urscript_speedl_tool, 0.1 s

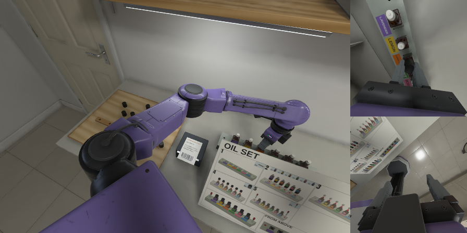R 376 296 -144, 0 100 0, 60 0 -80, 94. L 387 575 326, 0 100 -1, 82 0 58, 24. Base. Head 53 50. Camera 1538, 0 77 64, 100 0 0

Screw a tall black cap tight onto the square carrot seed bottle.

speedl(in_tool([0.000, 0.000, 0.000, 0.00, 0.00, 0.00]), a=5) # right
rq_move(0) # right
speedl(in_tool([-0.001, -0.004, 0.003, 0.00, 0.00, 2.24]), a=5) # left
rq_move(201) # left
set_base([0.000, 0.000, 0.00])
set_head([0.00, 0.00])
